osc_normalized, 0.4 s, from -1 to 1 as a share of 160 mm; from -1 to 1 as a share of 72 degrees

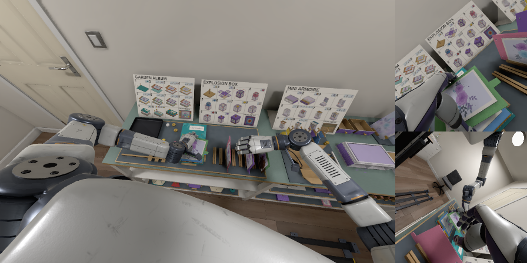R 457 -71 204, 11 50 -86, -52 77 38, 20, tips 15 29 125, 21 64 126, 4 64 125, -13 65 122, -27 67 109. L 453 185 89, 18 -4 -98, -98 -3 -18, 96, tips 15 19 118, 21 -114 119, 4 -113 121, -12 -111 119, -28 -107 100. Base. Head 21 55. Camera 117 25 770, 54 21 -82, 36 -93 0

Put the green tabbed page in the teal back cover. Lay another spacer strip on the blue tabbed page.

[0.051, -0.351, -0.081, -0.237, -0.090, -0.199, 0.57, 0.000, 0.000, 0.000, 0.000, 0.000, 0.000, 0.000, 0.000, 0.000, 0.000, 0.000, 0.000, 0.000, 0.000, 0.000, 0.072, 0.077, -0.150, -0.004, 0.098, 0.136, -1.00, 0.000, 0.007, 0.000, -0.007, 0.000, 0.001, 0.000, 0.000, 0.000, 0.000, 0.000, 0.000, 0.000, 0.000, 0.000, 0.000, 0.000, 0.000, 0.000, 0.000]
